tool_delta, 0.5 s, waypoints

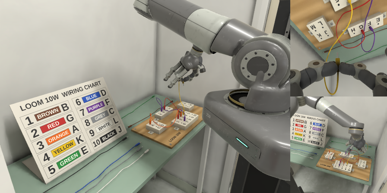R 214 355 1091, -24 92 32, -90 -9 -42, 1, tips 0 -14 158, 30 97 176, 0 10 161, -30 94 176. Base. Camera 562, 0 38 92, 100 -1 0

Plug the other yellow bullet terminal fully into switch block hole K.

R483441592487467476499t500511493i500500500m500483490r500500500 B500500500
